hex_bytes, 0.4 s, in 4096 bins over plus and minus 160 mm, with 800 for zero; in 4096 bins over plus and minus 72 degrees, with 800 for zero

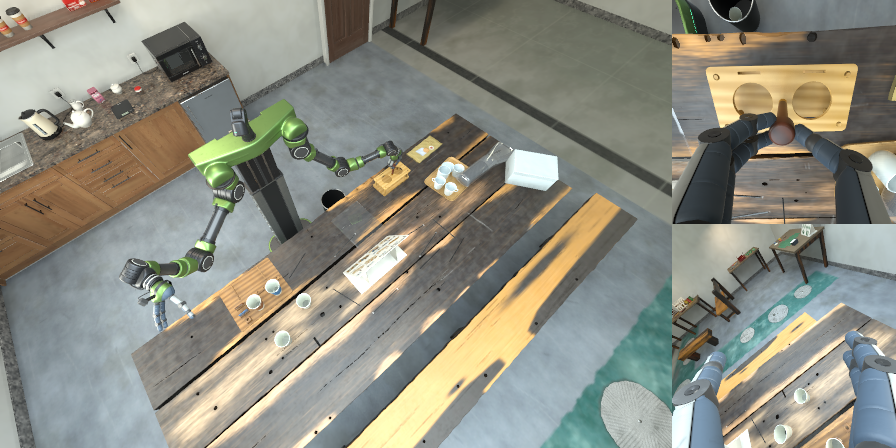R -646 1025 155, 38 51 -77, -91 37 -20, 126, tips 0 -75 146, 12 74 147, -12 74 147. L 323 1645 1319, 0 100 0, 84 0 54, 17, tips 0 17 144, 12 -17 145, -12 -17 146. Base. Camera 1850, -6 89 46, 100 6 0

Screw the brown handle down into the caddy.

7FE7F37FF80080080000080080080080080080080080080080381D7B9800800800D808009318898007158518006F185F800800800
